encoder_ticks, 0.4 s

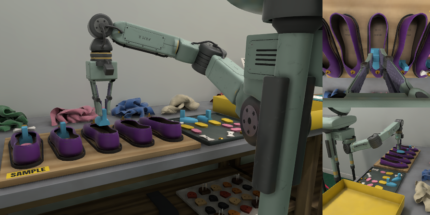R joints 19 108 -74 96 -70 103 -98, 640 260 958, 0 0 -100, 0 100 0, 15. Torso joints 572. Base. Camera -140 474 1131, 86 -46 -21, -47 -88 1
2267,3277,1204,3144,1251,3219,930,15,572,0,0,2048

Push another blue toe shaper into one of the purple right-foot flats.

2265,3263,1188,3154,1236,3203,934,9,572,0,0,2048
